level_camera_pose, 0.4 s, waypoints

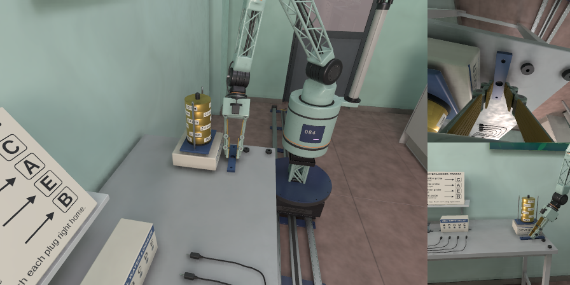R 89 669 923, -7 83 -55, 99 0 -13, 33. Base. Camera 701, 0 55 83, 100 0 0
R522667481493583445599500487033 B500500500

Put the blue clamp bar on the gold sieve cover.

R522664481493583445599500487017
